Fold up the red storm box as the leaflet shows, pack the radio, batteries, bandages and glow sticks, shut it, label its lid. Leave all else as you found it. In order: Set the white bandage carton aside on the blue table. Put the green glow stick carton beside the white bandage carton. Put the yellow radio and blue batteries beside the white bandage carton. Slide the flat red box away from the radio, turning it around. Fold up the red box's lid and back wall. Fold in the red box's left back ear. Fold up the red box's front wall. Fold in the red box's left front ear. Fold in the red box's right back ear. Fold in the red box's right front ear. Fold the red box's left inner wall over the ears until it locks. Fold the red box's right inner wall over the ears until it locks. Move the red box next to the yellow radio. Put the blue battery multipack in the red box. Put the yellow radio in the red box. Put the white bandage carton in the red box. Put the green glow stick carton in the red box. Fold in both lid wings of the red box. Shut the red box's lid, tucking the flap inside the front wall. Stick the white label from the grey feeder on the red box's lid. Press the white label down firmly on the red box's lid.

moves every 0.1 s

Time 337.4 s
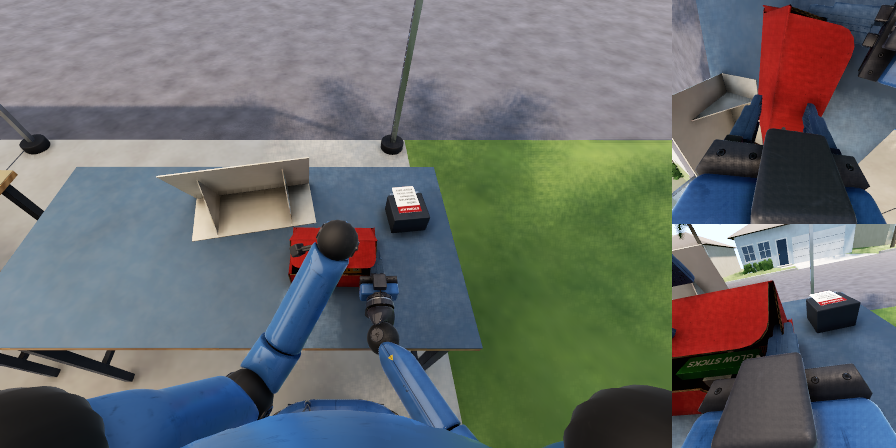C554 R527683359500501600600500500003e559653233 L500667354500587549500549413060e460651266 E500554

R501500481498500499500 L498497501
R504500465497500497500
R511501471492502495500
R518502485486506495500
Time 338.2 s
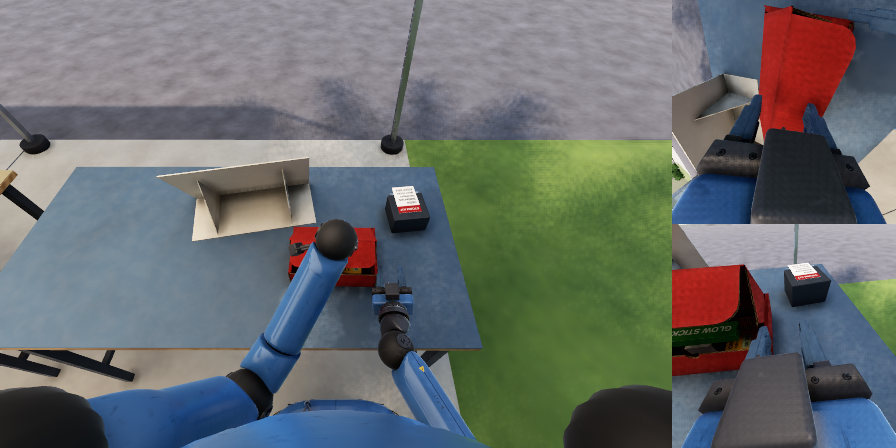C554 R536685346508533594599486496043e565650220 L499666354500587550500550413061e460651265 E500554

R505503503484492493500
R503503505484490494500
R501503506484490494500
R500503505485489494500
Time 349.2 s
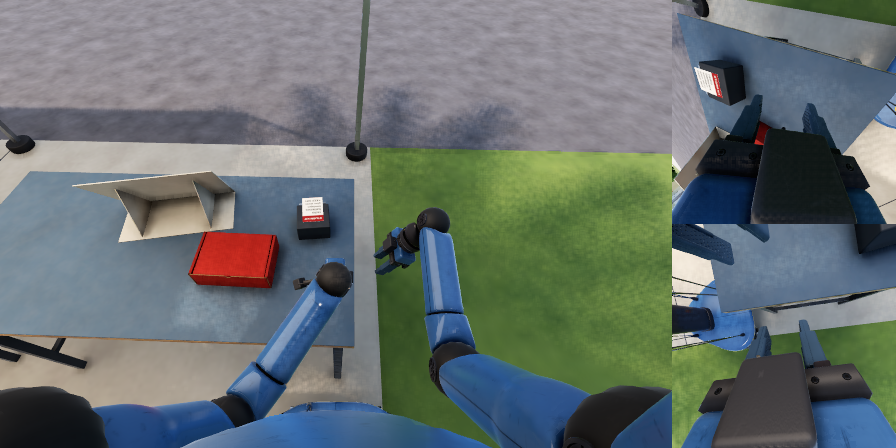C554 R530697357453588500500500600043e554649277 L499699348501588547498547412059e452653255 E500554

B506477503
B509463504
B512452505
B514445506
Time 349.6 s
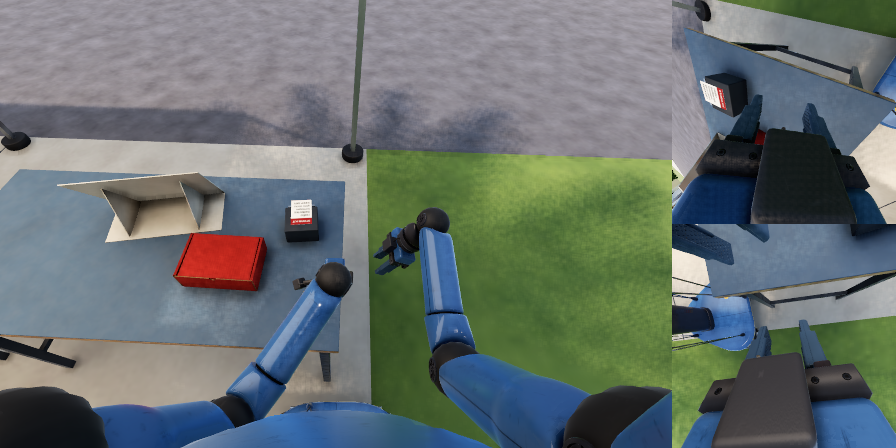C554 R531697357454589500500500600043e553649276 L499699349501588547499547412059e451653254 E500554

B514443506
B513446506
B511453506
B509465505
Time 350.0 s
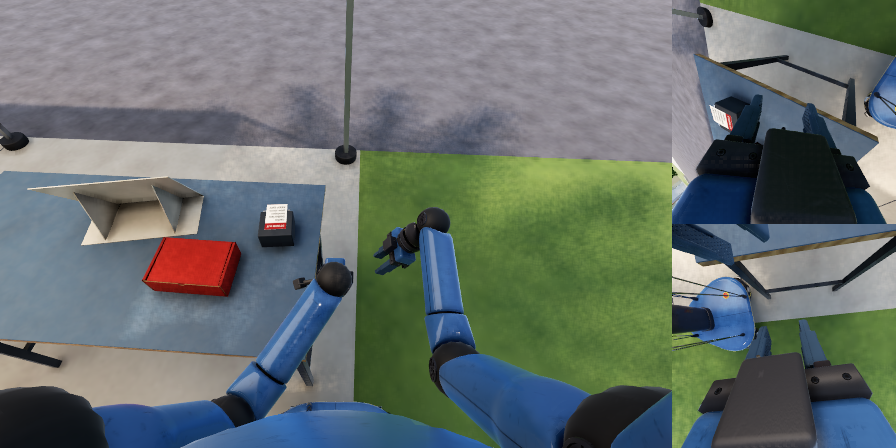C554 R529697356453588500500500600043e551649276 L498699348500588547498547412059e449653254 E500554

B506478503
B503491501
B504495500
B509491500
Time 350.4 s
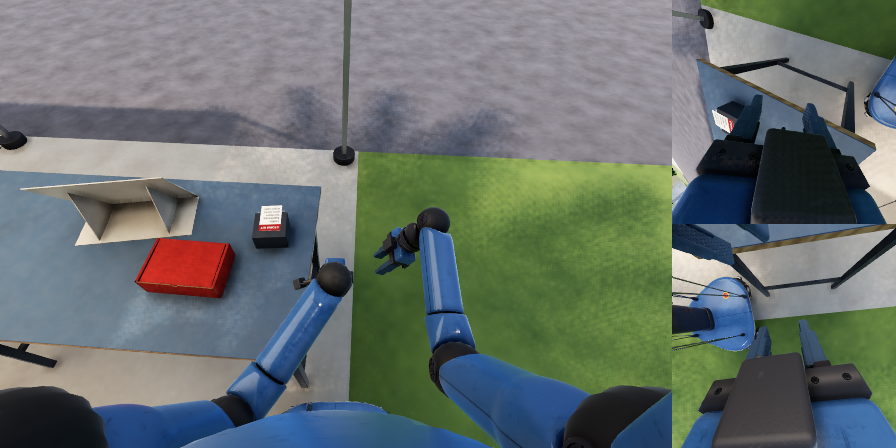C554 R530697357453588500500500600043e554649277 L499699349501588547498547412059e453653255 E500554

B517481501
B523473502
B528467502
B531463502
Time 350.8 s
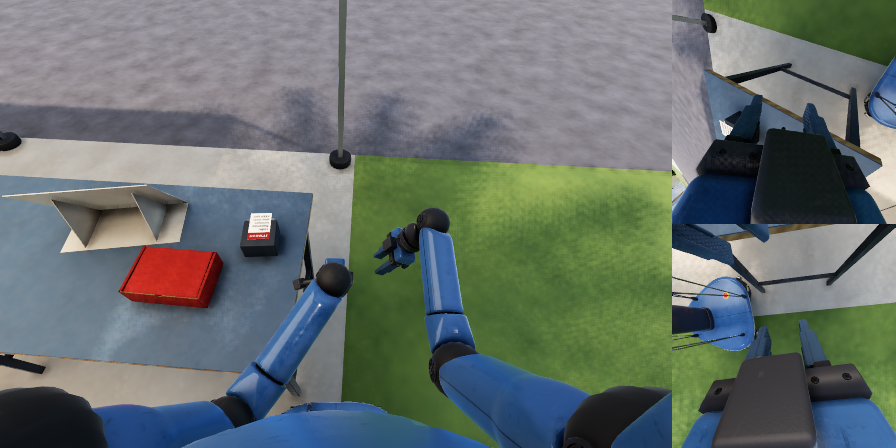C554 R530697357453589500500500600043e552649275 L499699348501588547498547412059e451653253 E500554

B533462503
R499499499 B532464503
B529468502
B525472502
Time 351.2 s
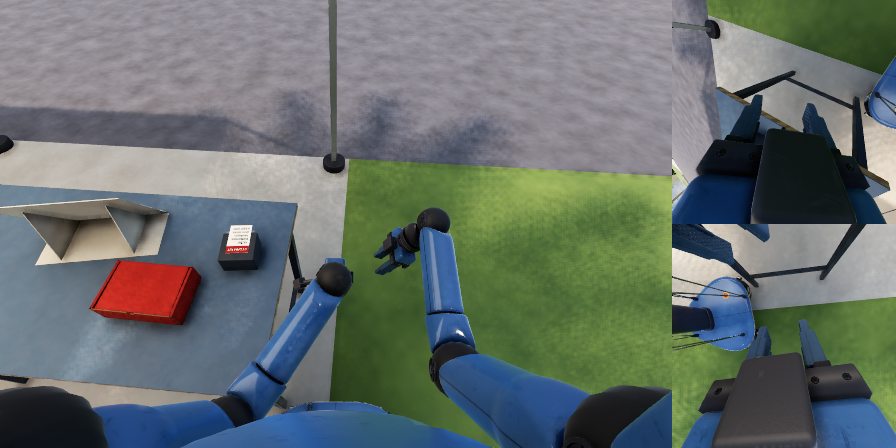C554 R530697356453588500500500600043e552649275 L498699348501588547498547412059e451653253 E500554

B519478502
B513484501
B507492500
B504497500
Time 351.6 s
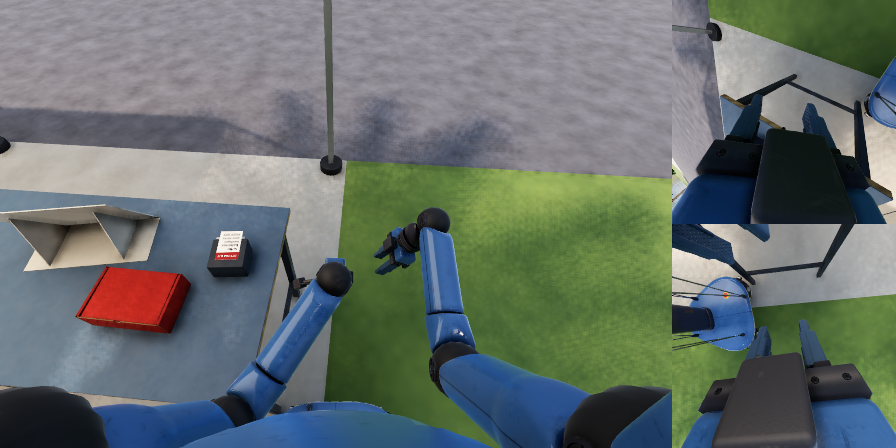C554 R529697356453588499500501600043e553649276 L498699348501588547498547412059e451653254 E500554

B505498501
B511496502
B518493502
B524491502
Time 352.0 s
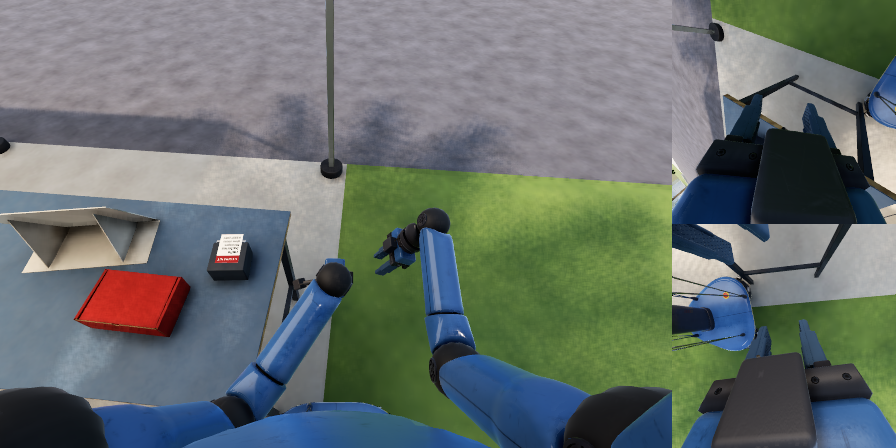C554 R531697357454589500500500600043e555649277 L499699349501588548499548412059e454654255 E500554

B528489503
B531487504
B533486504
B534487504
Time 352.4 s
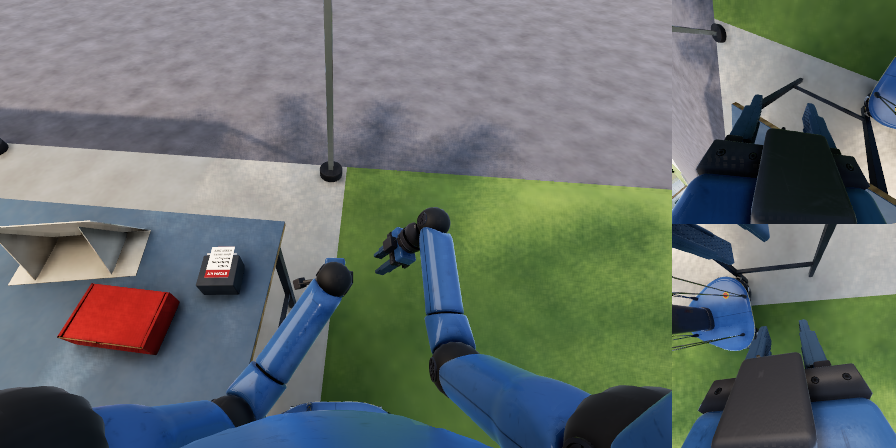C554 R530697356453588500500500600043e553649274 L498699348501588547498547412059e452653253 E500554

B533487504
B532487503
B531488503
B529489503
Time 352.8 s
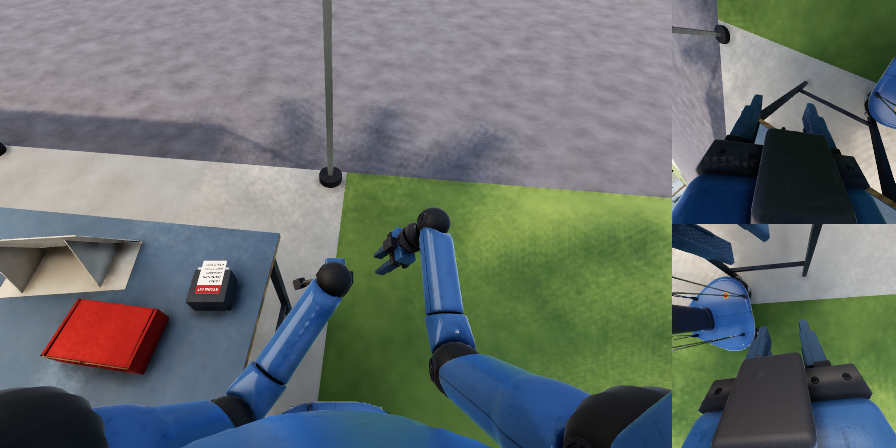C554 R530697356453588500500500600043e554649275 L498699348501588547498547412059e452653253 E500554

B524491503
B520492502
B514494502
B509496501
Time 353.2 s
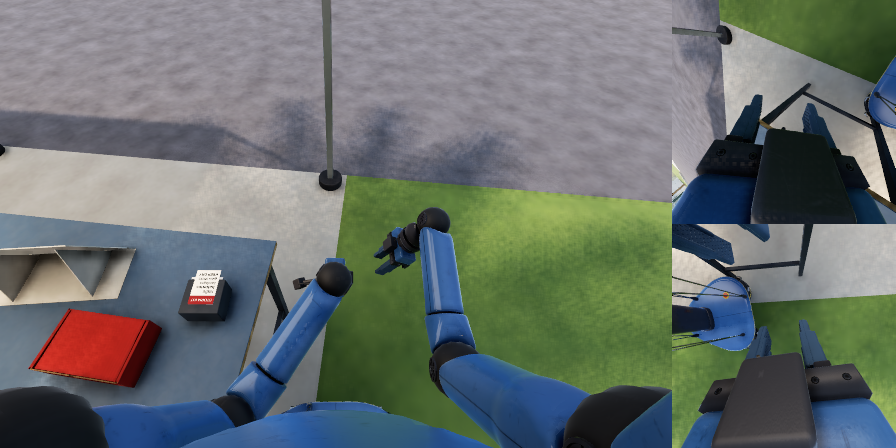C554 R530697356453588499500501600043e554649275 L499699348501588547498547412059e452653254 E500554

hold
B503500500
B507500501
B513500501
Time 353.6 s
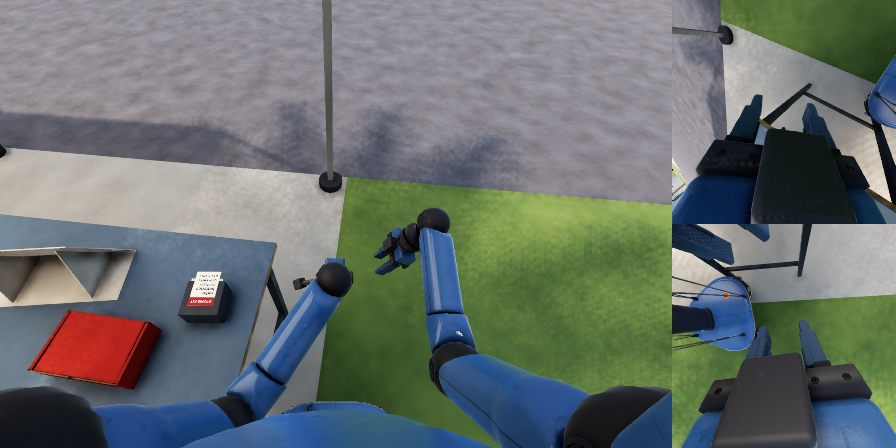C554 R530697357453588500500500600043e554649277 L499699349501588548498548412059e453654256 E500554

B519500501
B523499501
B527499501
B530499502
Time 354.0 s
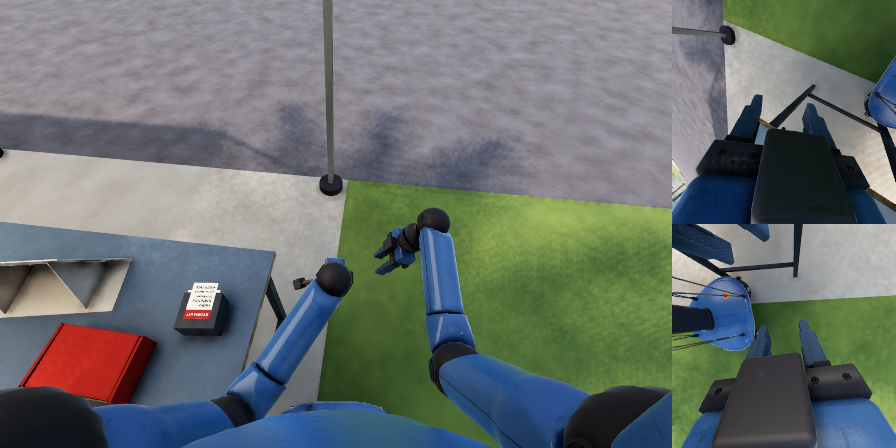C554 R530697356453588500500500600043e554649274 L499699348501588547498547412059e453653253 E500554

B532499502
B533499502
B534500501
B535500502
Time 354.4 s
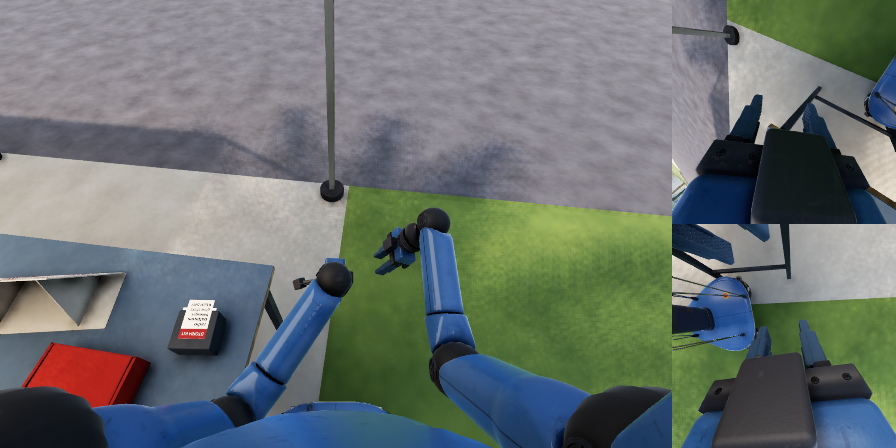C554 R530697357453588500500500600043e554649275 L499699349501588547498547412059e453653253 E500554

B535499502
B534499502
B531499501
B529499501
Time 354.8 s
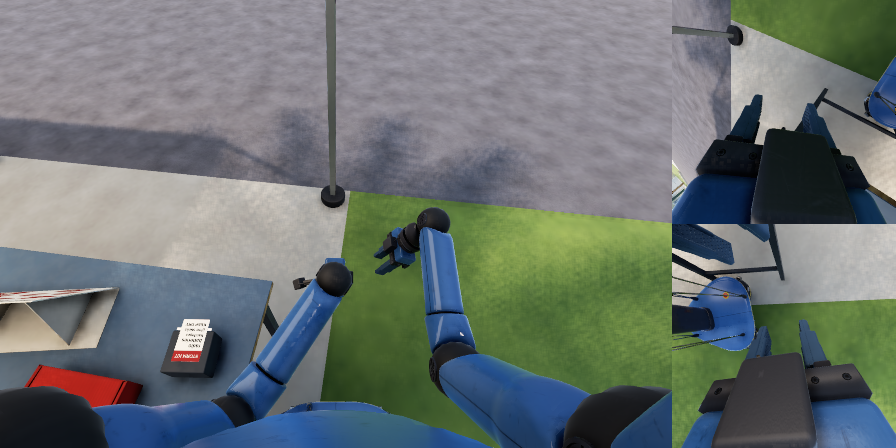C554 R530697356453588500500501600043e554649274 L499699348501588547498547412059e453653253 E500554

B526499501
B522499502
B517500501
B512500501
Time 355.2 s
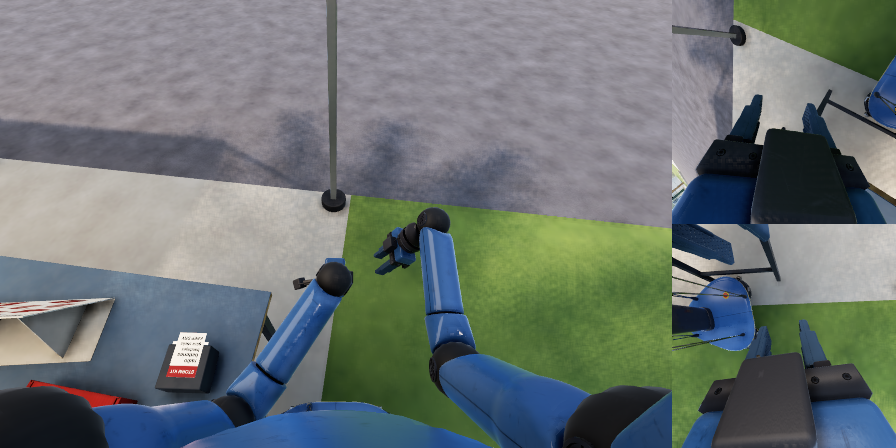C554 R530697356453588500500501600043e554649275 L499699348501588547498547412059e453653253 E500554

B507500500
hold
hold
hold
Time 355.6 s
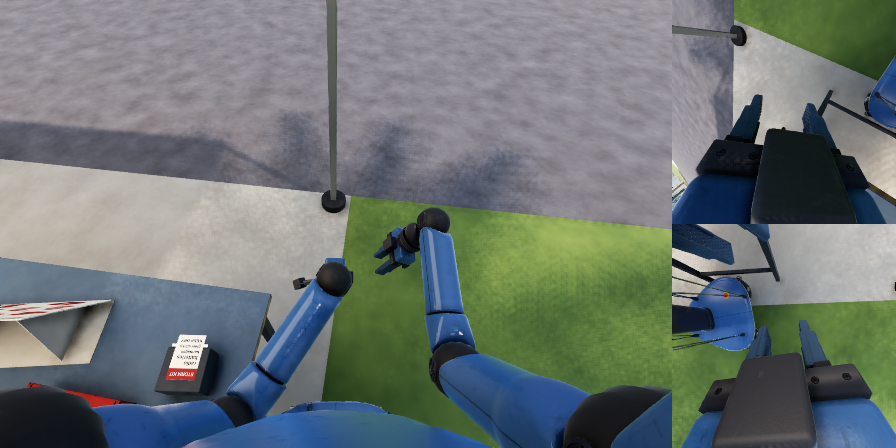C554 R530697357453588500500500600043e554649277 L499699348501588547498547412059e453653255 E500554

hold
hold
L498501500499501501465
L490502495496505504500
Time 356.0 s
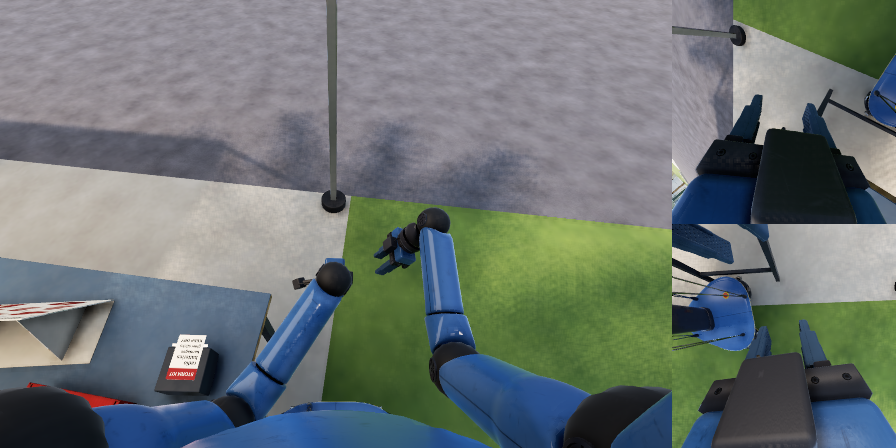C554 R530697356453588500500500600043e554649276 L498699348500589546496546411059e453653255 E500554

L481503490492509508500
L476503487490510510500
L476504487490510511500
L476504487490511511500
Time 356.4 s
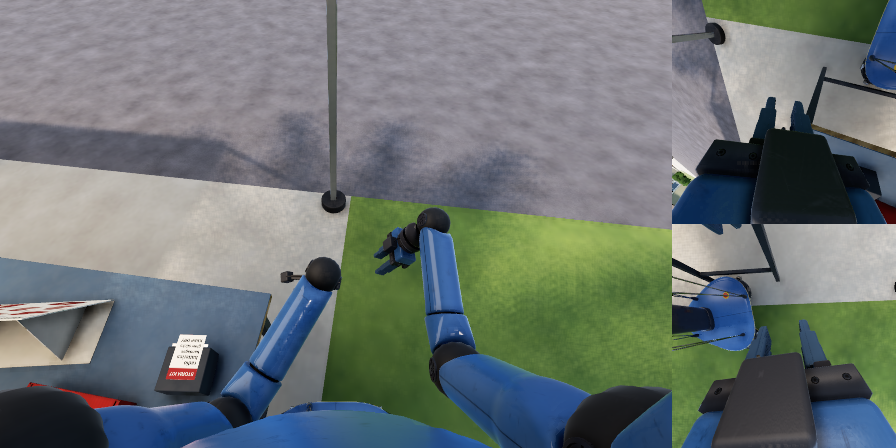C554 R530697357453588500500500600043e554649277 L488701343493594533476531408024e452654255 E500554

L476504488490511511500
L476504488490511511500
L476503488490510510500
L475503488490510510500
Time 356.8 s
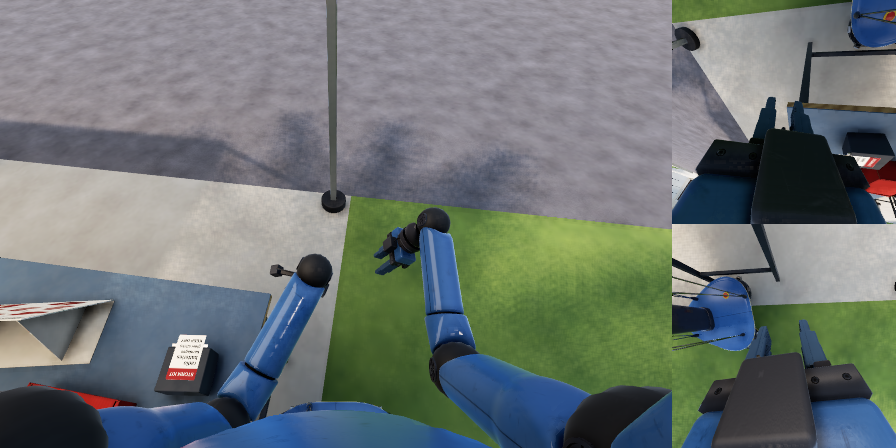C554 R530697356453588500500500600043e554649276 L477703337483596521458512410024e451654254 E500554

L475503488490511511500
L475503488490511511500
L476503489490511511500
L476503489490510511500
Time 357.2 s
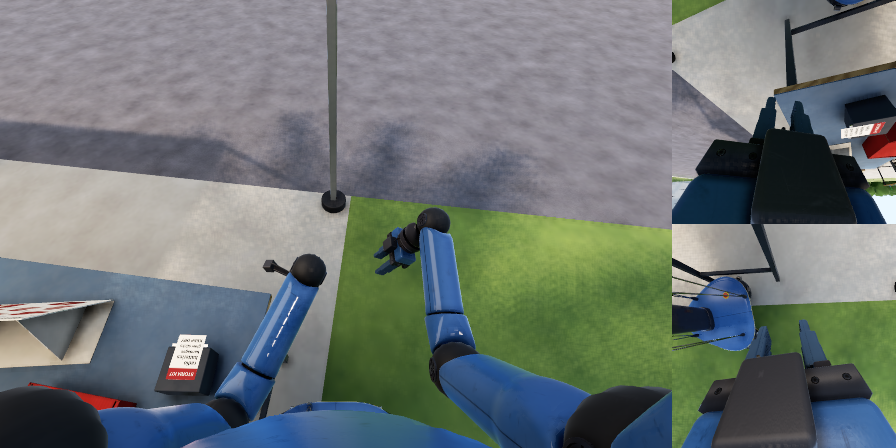C554 R530697356453588500500500600043e554649277 L466704332469595510443490419024e450654254 E500554

L476502489490510510500
L475502489490511510500
L475502488490511511500
L475502488490511511500
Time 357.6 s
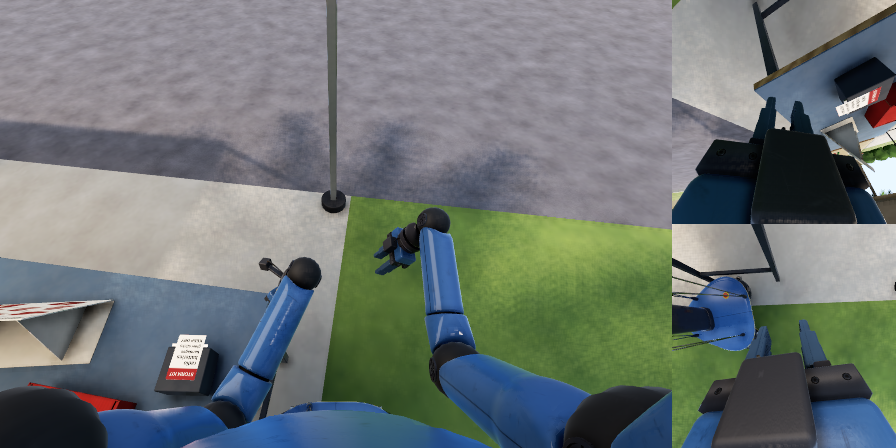C554 R530697356453588500500500600043e554649277 L455705327456590502434468432024e449654253 E500554

L475502489490511511500
L475502489490510511500
L476501489490510510500
L476501490491511510500
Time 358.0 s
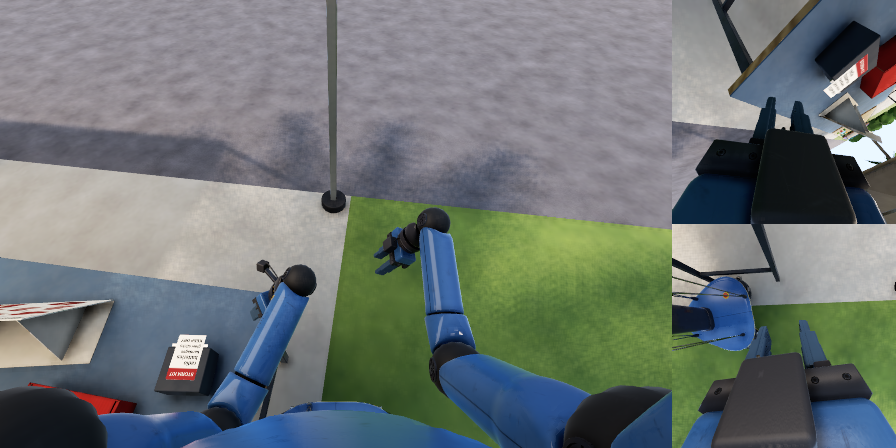C554 R530697356453588500500500600043e554649276 L444706322442581497430449450024e448654250 E500554

L476501490491511510500
L476501490490511511500
L475501490490511511500
L475502490490511511500
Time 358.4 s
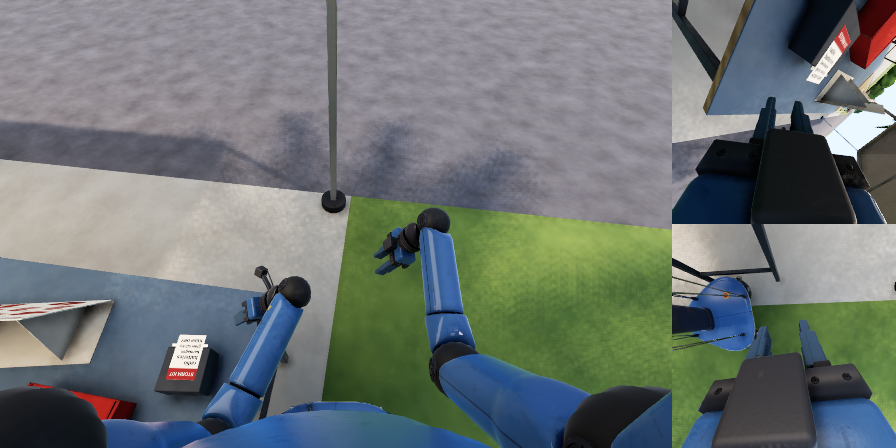C554 R530697356453588500500500600043e554649277 L433707318429570496433431471024e446654247 E500554

L476501490490511510500
L477501490490510510500
L476501491491510510500
L478501492492510510500
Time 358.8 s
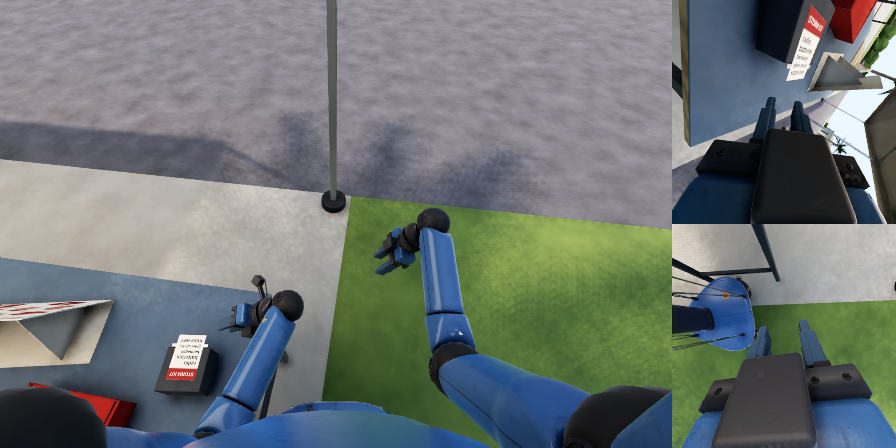C554 R530697356453588500500500600043e554649277 L422707314419558499442419492024e444654242 E500554

L481501492492509509500
L489500495495506505500
hold
L500499500
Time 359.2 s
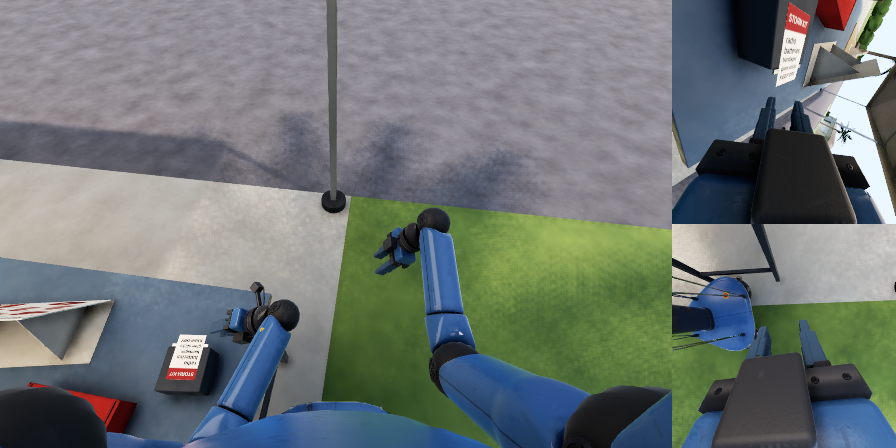C554 R530697356453588500500500600043e554649277 L419707312415553502447415501024e443654238 E500554

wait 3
L500500500
hold
hold
L496509499500500508500
L491518498500500515500
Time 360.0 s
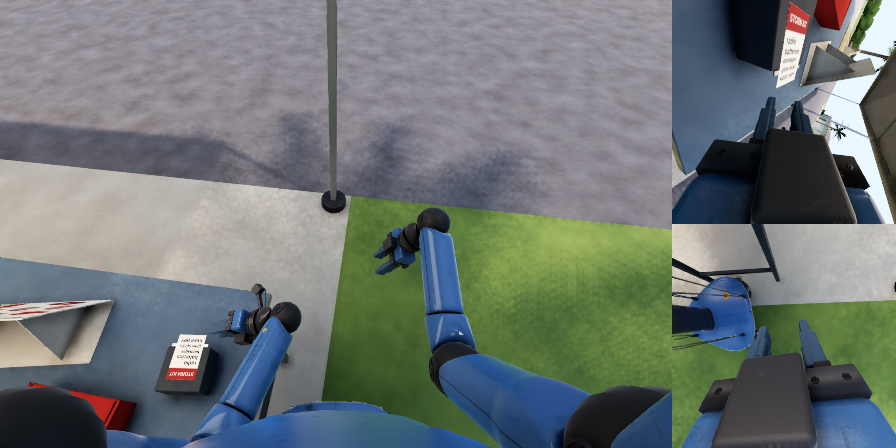C554 R530697357453588500500500600043e554649277 L417710312411546501454411501024e444654240 E500554

L489520497501501517500
L489518498501501516500
L488515498500501514500
L486512498500501511500
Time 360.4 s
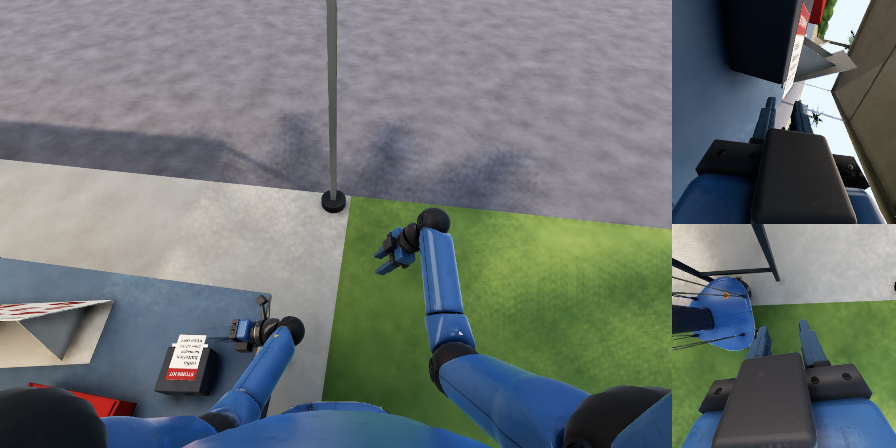C554 R530697356453588500500500600043e554649276 L412718311403524503476403501024e447654249 E500554

L482508498500501507500
L480503499500500503500
L480501499500500502500
L482502499500500502500
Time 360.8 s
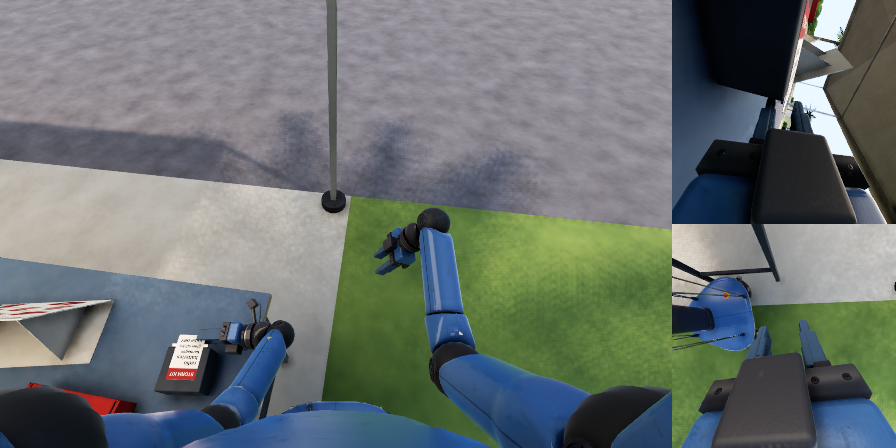C554 R530697356453588500500500600043e554649277 L403719311402518503482402501024e447654252 E500554

L489501500
L497500501501500501500
hold
hold
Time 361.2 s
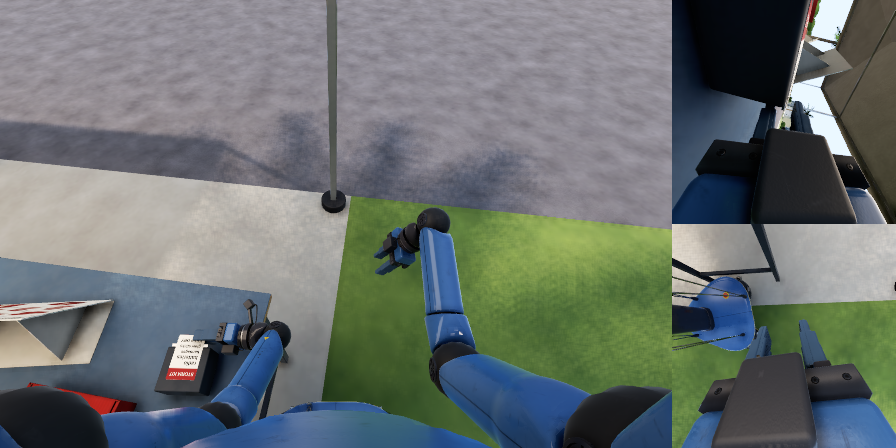C554 R530697356453588500500500600043e554649276 L401720311402517503483401500024e447654252 E500554

R500500500500500500460 L500499500500500500475
R500500500500500500460
R500499500500500500460
R500499500500500500461
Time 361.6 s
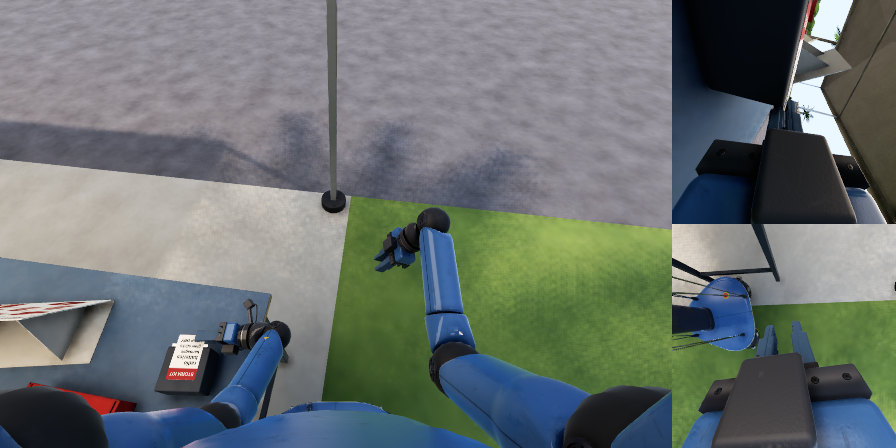C554 R530697357453588500500500600017e554649277 L401719311401516503484401500001e447654253 E500554

hold
hold
hold
L501499502
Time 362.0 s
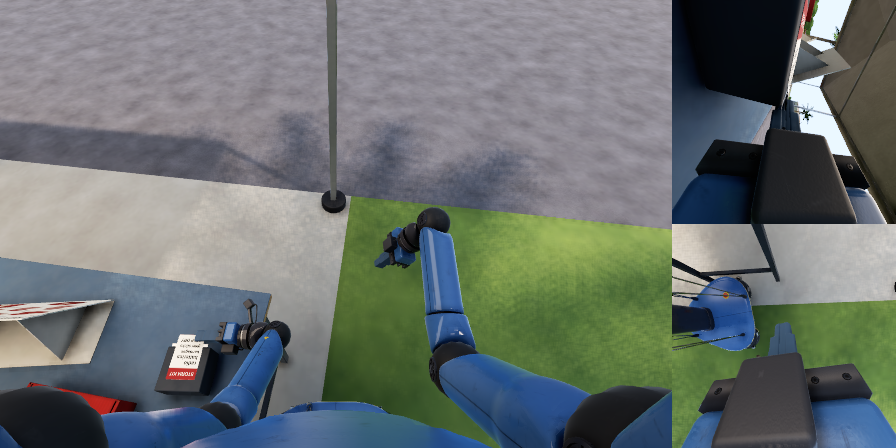C554 R530697357453588500500500600000e554649277 L401719311401516503484401501000e447654253 E500554

L501494505500500498500
L502486507500500495500
L503480505500500491500
L504476503500500490500
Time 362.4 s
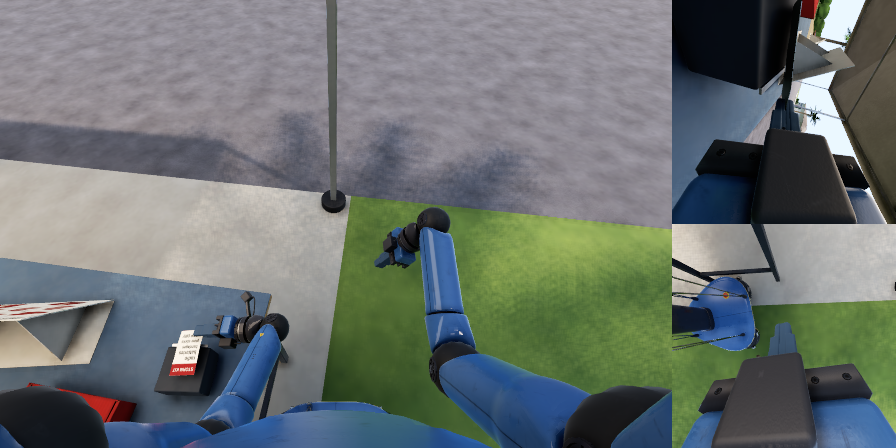C554 R530697356453588500500500600000e554649276 L402712313403526503474403501000e446654246 E500554

L504473504500500490500
L503472506500500489500
L504472507501499489500
L509475507506497490500
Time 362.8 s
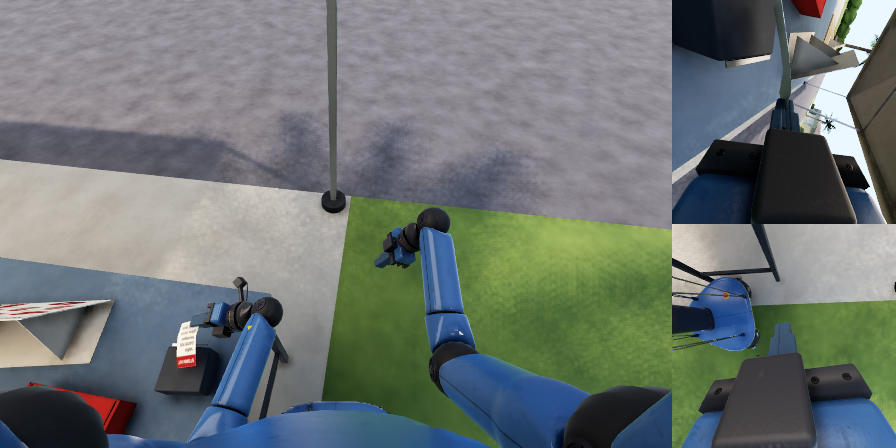C554 R530697357453588500500500600000e554649277 L404700316409542503458409499000e444654239 E500554

L514479507511494490500
L516482506513493490500
L516484505514492489500
R500500499 L516486504513492489500
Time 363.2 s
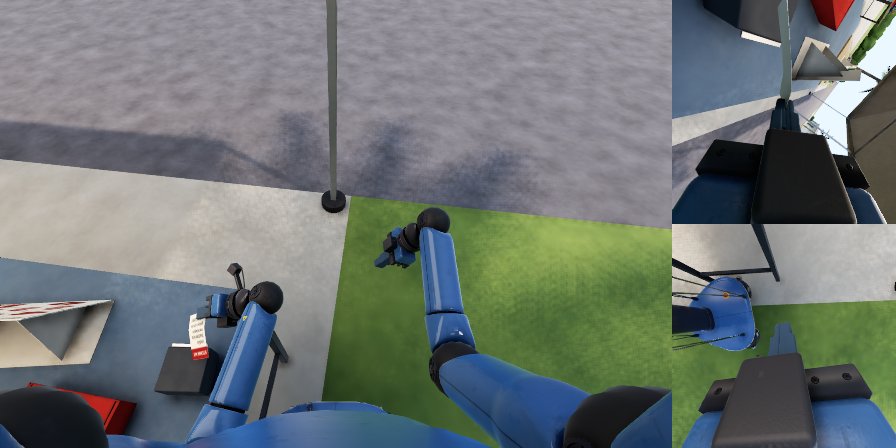C554 R530697356453588500500500600000e554649277 L411693318417556503445420476000e444654238 E500554

L517488504512493488500
L518493503512493487500
L518498501511492487500
L518503500510491487500
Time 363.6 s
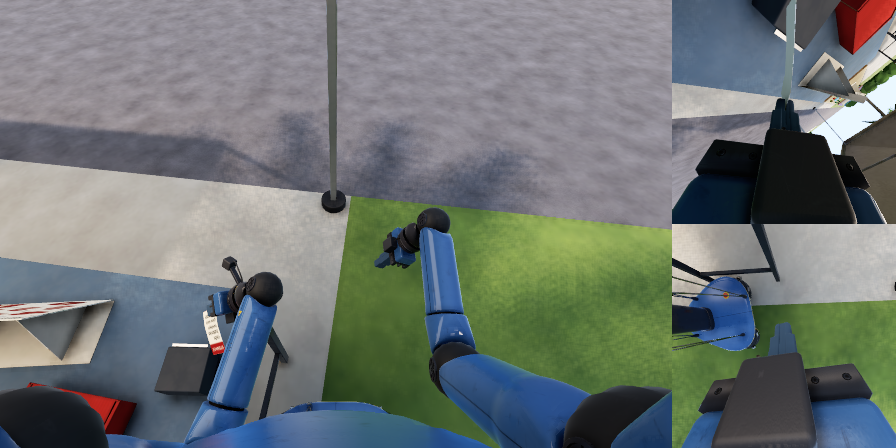C554 R530697356453588500500500600000e554649277 L420690319429570505435437457000e444654238 E500554

L518506501509490487500
L517506502509489487500
L516505502509489488500
L515503503509488489500
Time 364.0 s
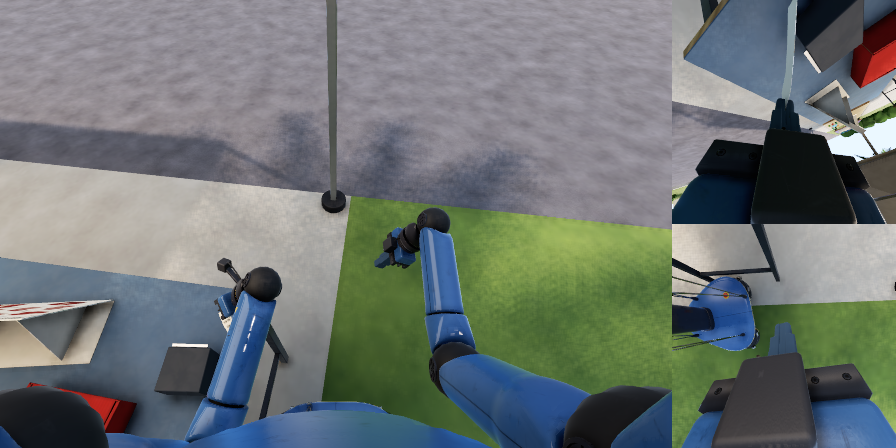C554 R530697356453588500500500600000e554649277 L427693320442581505434457438000e444654239 E500554

L515502504509488489500
L516502504508487489500
L516502504508487489500
L515501505508487489500
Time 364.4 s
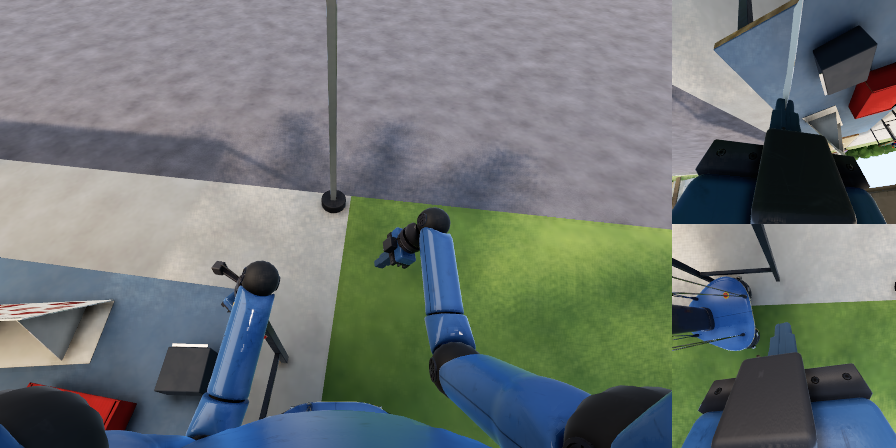C554 R530697356453588500500500600000e554649277 L434694322455589506443477421000e445654241 E500554

L514500505507486489500
L515499506507486489500
L515499506507486489500
L516499506506486489500
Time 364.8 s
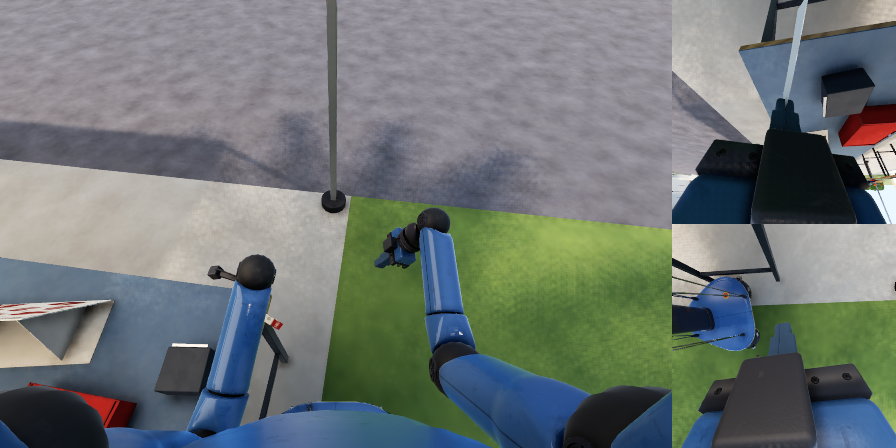C554 R530697356453588500500500600000e554649277 L441693325469595508459494409000e445654243 E500554

L516498506505485489500
L516497507504485489500
L517497507504486489500
L518497507504486489500
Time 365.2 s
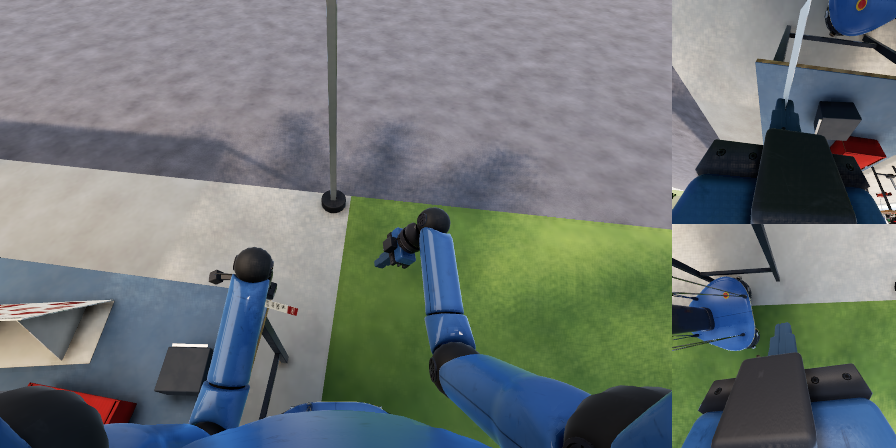C554 R530697356453588500500500600000e554649277 L448692328483598509480506402000e446654245 E500554

L518496506503486488500
L519495506502486487500
R499499500500501500500 L520495507501486487500
R496498501498507500500 L521496506500486487500
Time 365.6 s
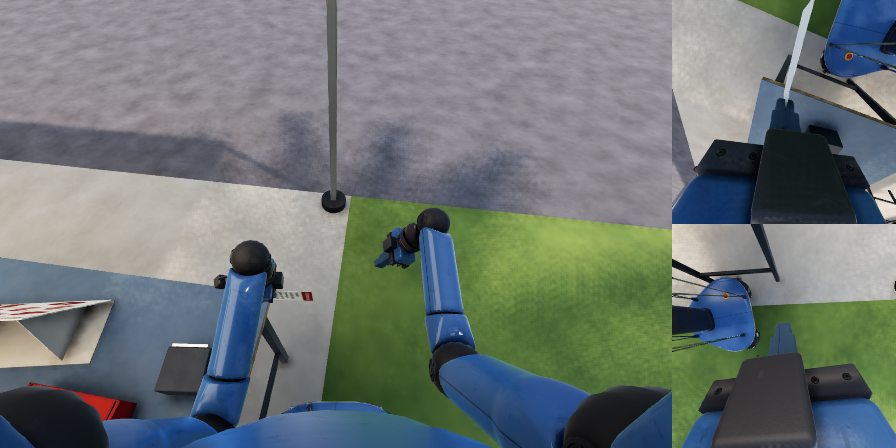C554 R530697357453588500502501600000e554649277 L457690331500599510504510401000e446654248 E500554

R493498501496514500500 L521497505499486487500
R492498501495517500500 L521498505498487487500
R492497501495518500500 L521499504496487488500
R492496501496518500500 L520500503495487488500
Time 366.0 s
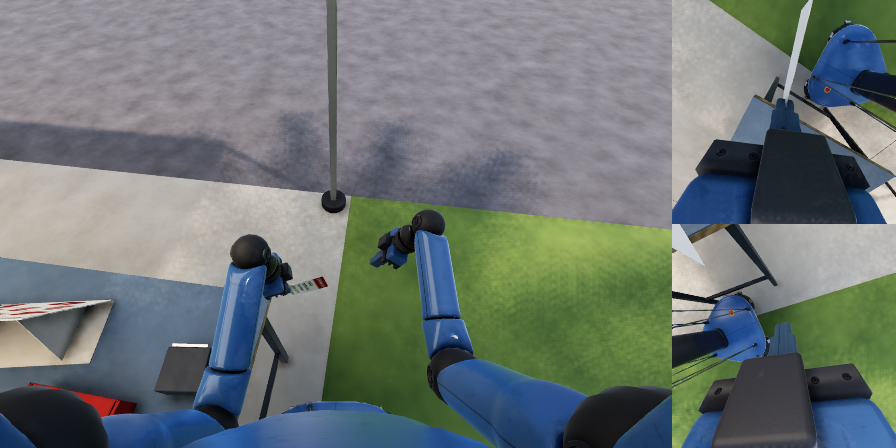C554 R526696357454589506528508596000e553649274 L466690333517598507526503403000e446654252 E500554

R492497501496517500500 L520500503494487488500
R492498501495517500500 L520501503493487488500
R492498501495517500500 L519502503492487488500
R492497501496517500500 L519502502491488489500
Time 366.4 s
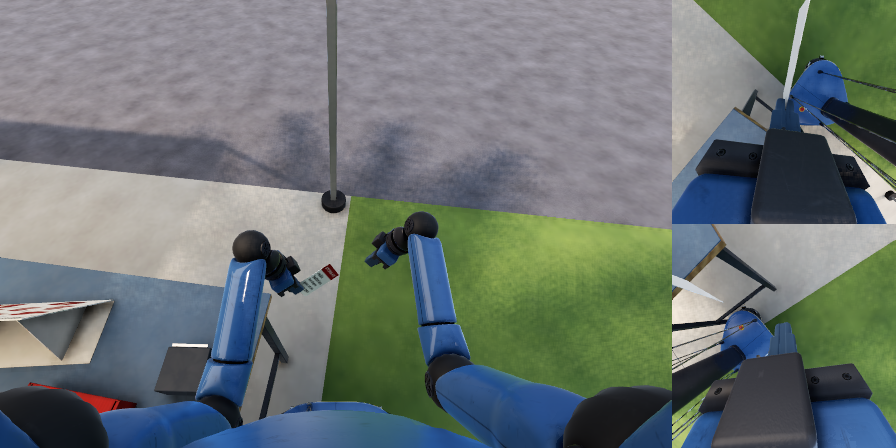C554 R523695358457590511552515584000e552650272 L475691334534594502544486411000e447654255 E500554

R492497502496517500500 L519502501490488489500
R492497501495517500500 L517502501489488490500
R492497500495518500500 L516502501489489490500
R492497501495518500500 L516502501489489490500
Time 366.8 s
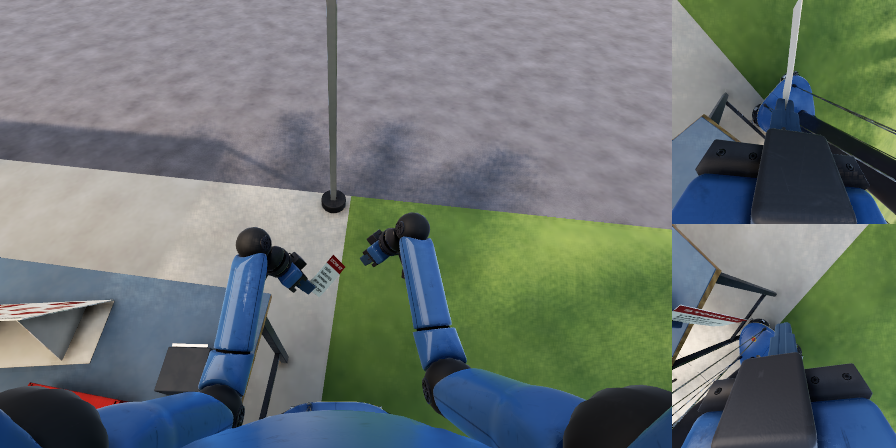C554 R519694358461591515572520566000e551651270 L483692335549587494554464424000e447653259 E500554

R492498501496517500500 L516503500488489491500
R493497501496517500500 L515502501487489491500
R493497500495517500500 L514501501487489492500
R493497501495517501500 L514501500486490492500
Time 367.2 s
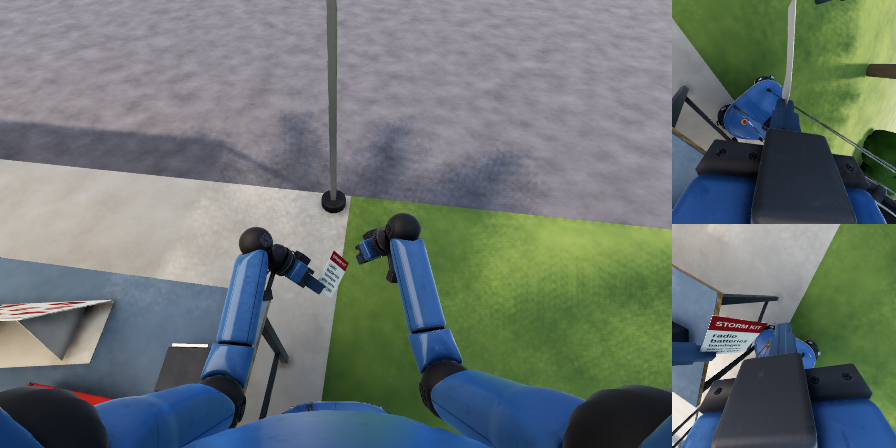C554 R516693358465592519587524543000e549651269 L489693335561578486560443443000e447652263 E500554

R492497501496517501500 L514502501486490492500
R492497501496517500500 L513501502486490493500
R492498501495517500500 L512500501486491493500
R493497501495518500500 L511500501486491493500
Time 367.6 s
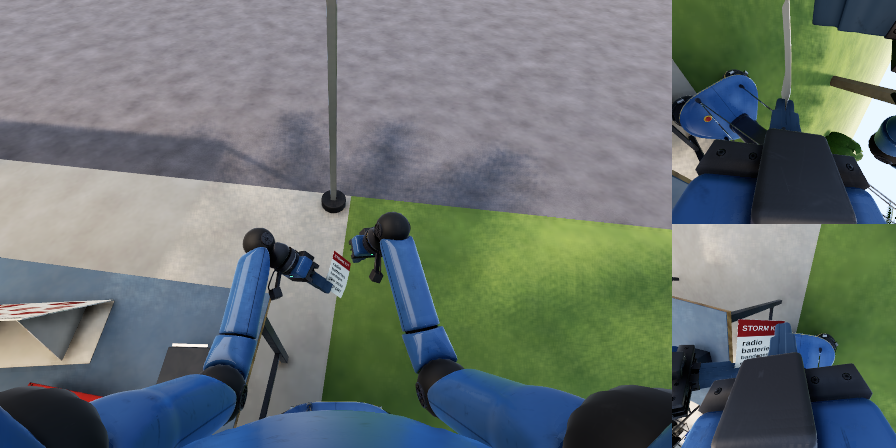C554 R512692359470593521595527517000e548651270 L495693336572567480559427466000e447651267 E500554

R493497500495518500500 L510500502485490493500
R493497500495517500500 L510499502485491493500
R492498500495516500500 L510499503485491494500
R493498500496515500500 L508499503486492495500
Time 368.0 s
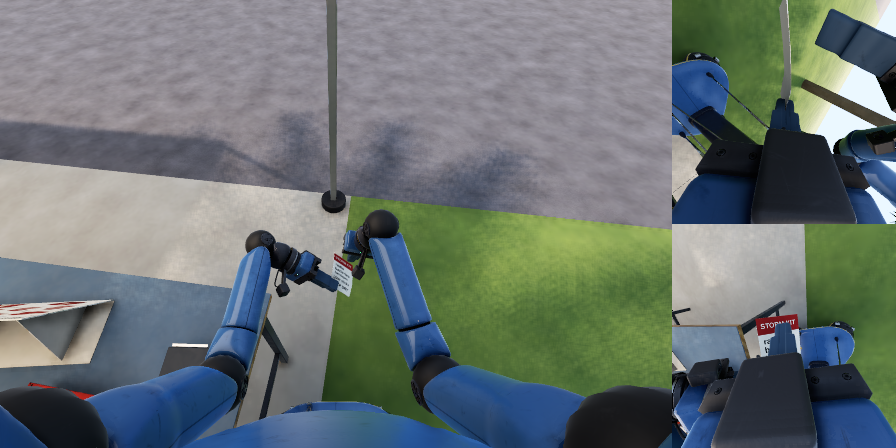C554 R509691359476595520596526490000e546650271 L499693337581554477554416493000e447650271 E500554

R495498500497512500500 L506499502489494495500
R497499500498507500500 L503499501494496497500
hold
hold
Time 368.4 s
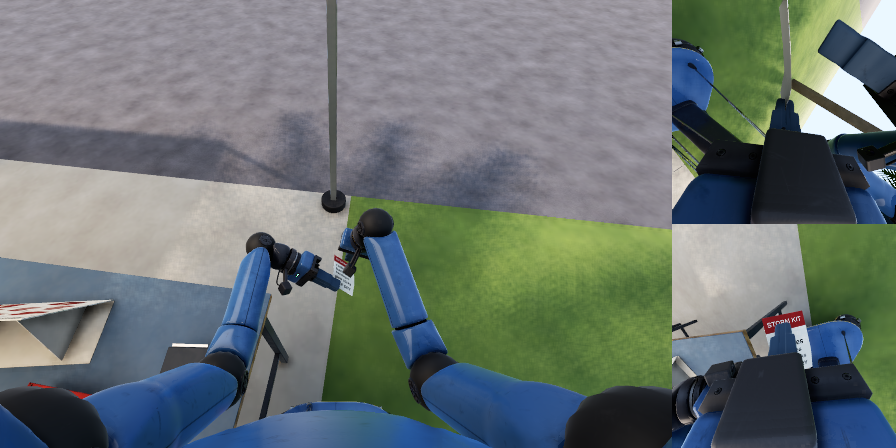C554 R508690359478595520595526481000e545650272 L501693337584549477551414502000e447650272 E500554

hold
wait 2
R501500499
hold
hold
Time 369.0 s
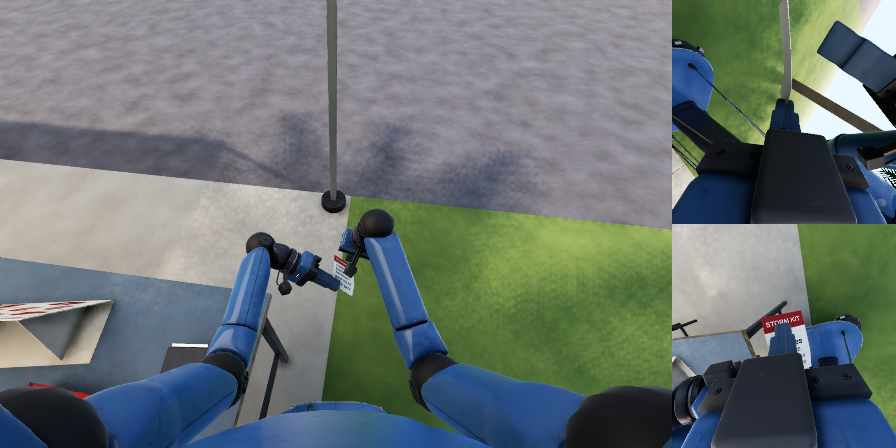C554 R508690359478595520595526481000e545650272 L501693337584549477551414502000e447650272 E500554

hold
B496500500
B487500500
B473500501
R500497496501500500500 L500498496500500500500 B460500501
